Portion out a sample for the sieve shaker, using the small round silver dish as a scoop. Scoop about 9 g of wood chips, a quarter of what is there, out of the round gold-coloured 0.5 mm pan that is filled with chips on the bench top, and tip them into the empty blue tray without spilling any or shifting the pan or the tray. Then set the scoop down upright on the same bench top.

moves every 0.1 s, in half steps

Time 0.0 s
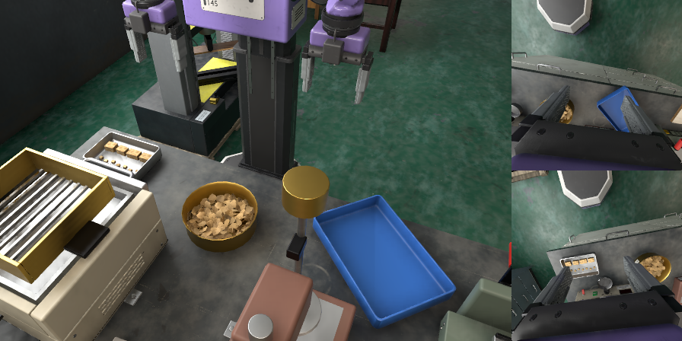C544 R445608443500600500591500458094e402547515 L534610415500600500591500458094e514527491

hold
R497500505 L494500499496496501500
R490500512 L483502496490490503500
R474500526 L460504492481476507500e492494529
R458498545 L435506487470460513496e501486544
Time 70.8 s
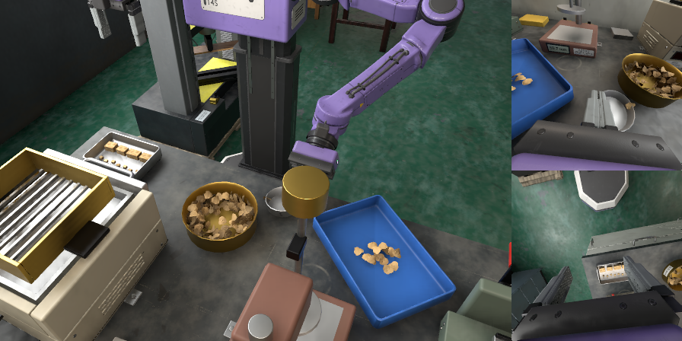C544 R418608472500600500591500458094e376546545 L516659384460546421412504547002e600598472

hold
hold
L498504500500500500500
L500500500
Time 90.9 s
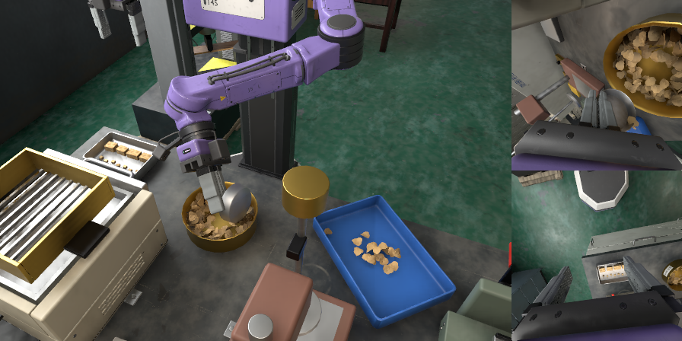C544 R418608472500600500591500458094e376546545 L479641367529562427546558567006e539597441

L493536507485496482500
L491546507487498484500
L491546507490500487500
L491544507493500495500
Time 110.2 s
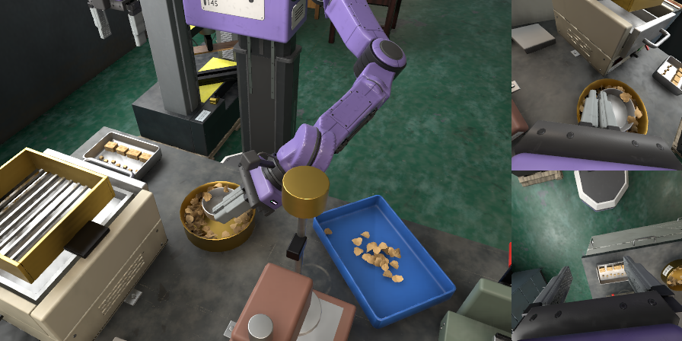C544 R418608472500600500591500458094e376546545 L477647369421559483474493596006e565615450

hold
hold
hold
hold
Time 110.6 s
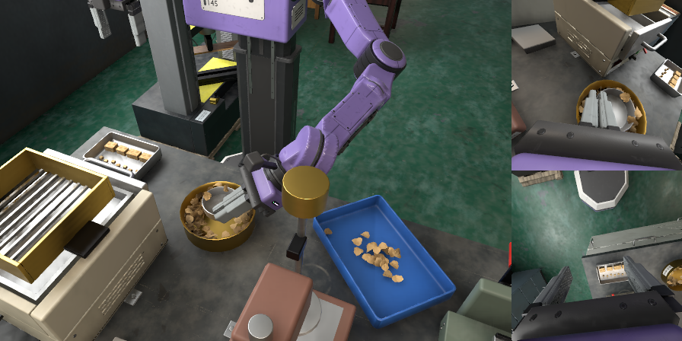C544 R418608472500600500591500458094e376546545 L477647369420558483474491596006e565616450

hold
hold
hold
hold
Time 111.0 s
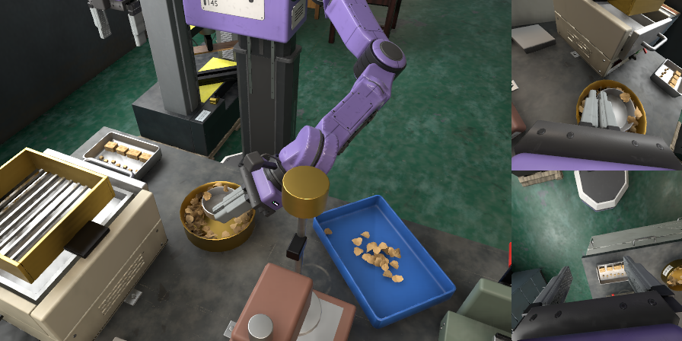C544 R418608472500600500591500458094e376546545 L477647369420558483474491596006e565616450

hold
hold
hold
hold
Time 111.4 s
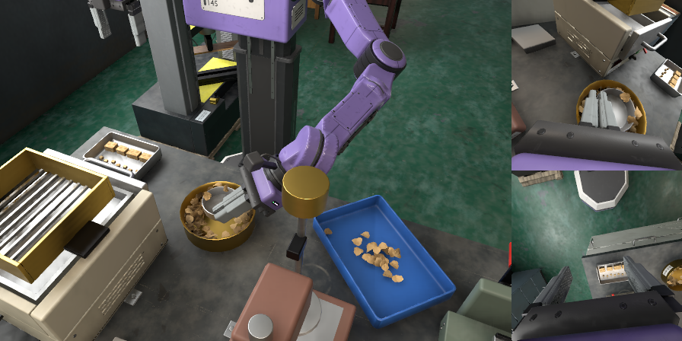C544 R418608472500600500591500458094e376546545 L477647369420558483474491596006e565616450

hold
hold
hold
hold
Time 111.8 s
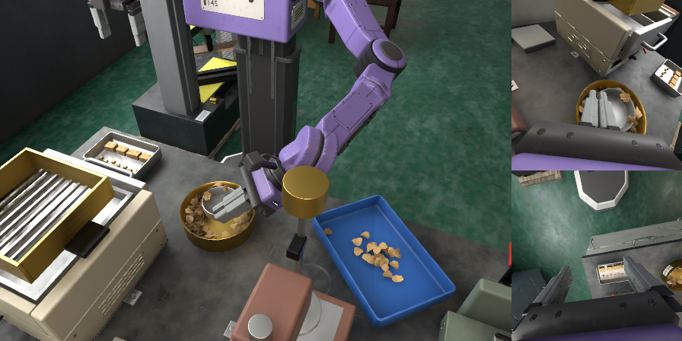C544 R418608472500600500591500458094e376546545 L477647369420558483474491596006e565616450

hold
hold
hold
hold
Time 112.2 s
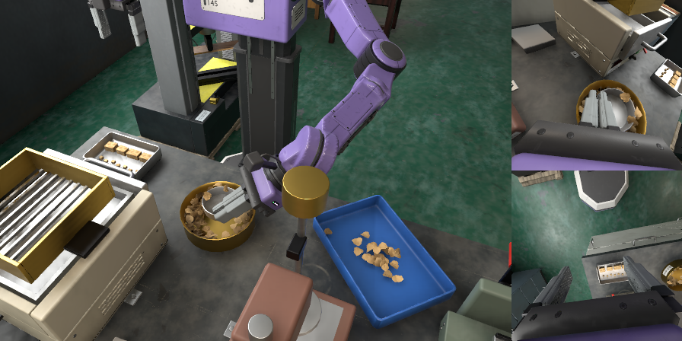C544 R418608472500600500591500458094e376546545 L477647369420558483474491596006e565616450

hold
hold
hold
hold
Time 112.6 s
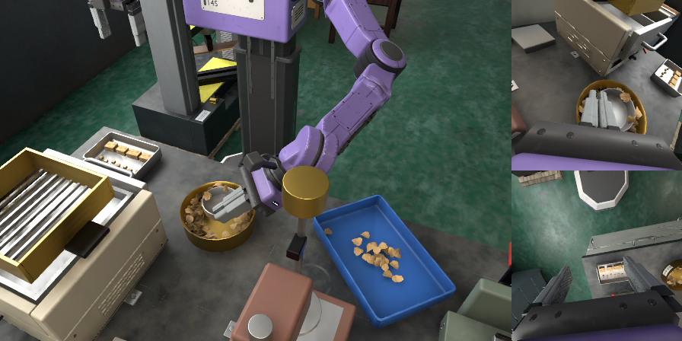C544 R418608472500600500591500458094e376546545 L477647369420558483474491596006e565616450

hold
hold
hold
hold
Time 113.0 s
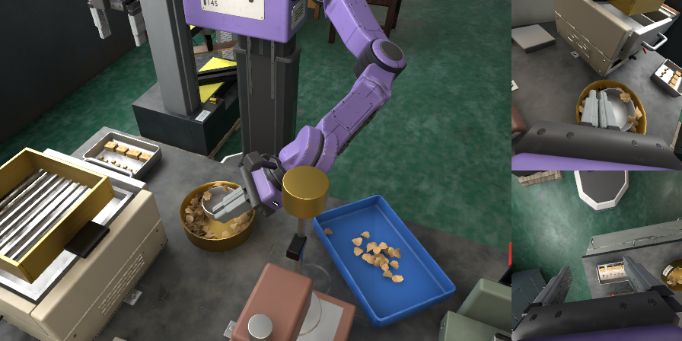C544 R418608472500600500591500458094e376546545 L477647369420558483474491596006e565616450

hold
hold
hold
hold
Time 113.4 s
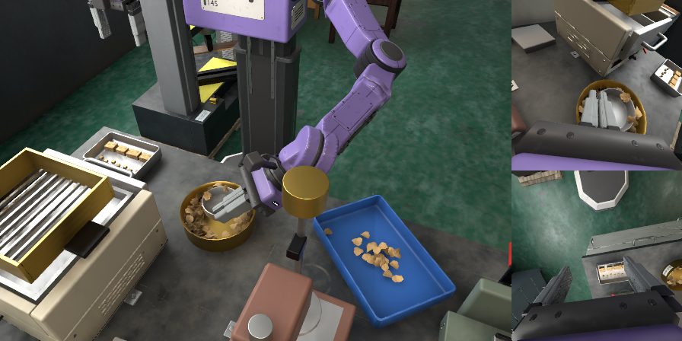C544 R418608472500600500591500458094e376546545 L477647369420558483474491596006e565616450

hold
hold
hold
hold
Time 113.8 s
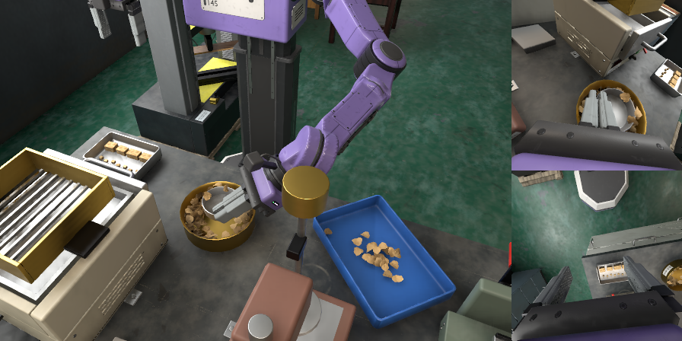C544 R418608472500600500591500458094e376546545 L477647369420558483474491596006e565616450

hold
hold
hold
hold
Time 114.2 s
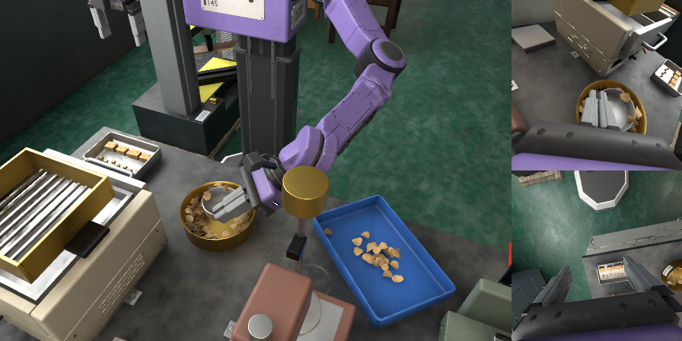C544 R418608472500600500591500458094e376546545 L477647369420558483474491596006e565616450

hold
hold
hold
hold
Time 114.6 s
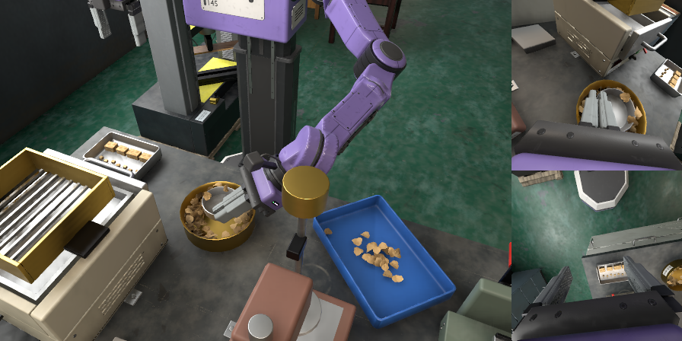C544 R418608472500600500591500458094e376546545 L477647369420558483474491596006e565616450

hold
hold
hold
hold
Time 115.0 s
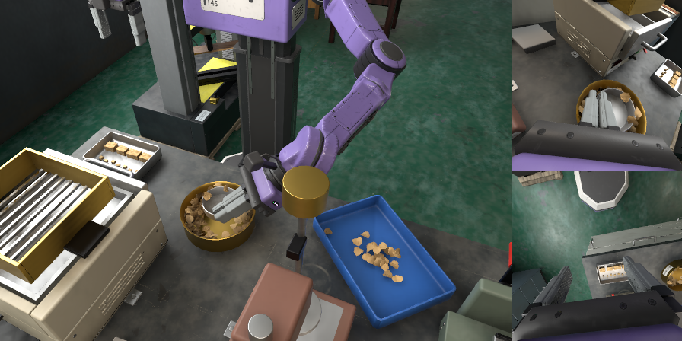C544 R418608472500600500591500458094e376546545 L477647369420558483474491596006e565616450

hold
hold
hold
hold
